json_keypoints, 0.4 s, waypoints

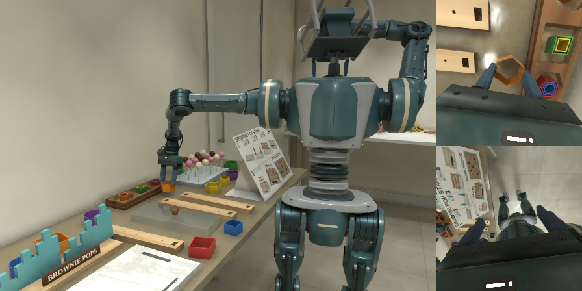R 288 2 501, 0 0 -100, 0 -100 0, 110. L 110 667 62, -20 8 -98, 36 93 0, 56. Base. Camera -1171 66 527, 94 27 -21, 27 -96 -2
{"right": {"points": [288.5, 2.2, 621.1, 288.5, 67.3, 501.2, 288.4, -62.7, 501.0]}, "left": {"points": [133.3, 657.5, 178.8, 123.2, 702.3, 61.6, 95.8, 631.2, 61.5]}, "base": [0.0, 0.0, 0.000]}

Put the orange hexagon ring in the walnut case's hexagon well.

{"right": {"points": [288.4, 2.3, 622.2, 288.5, 67.3, 502.2, 288.4, -62.7, 502.2]}, "left": {"points": [167.9, 704.9, 208.9, 167.0, 749.3, 91.5, 126.6, 688.4, 91.6]}, "base": [0.2, 0.3, 0.000]}
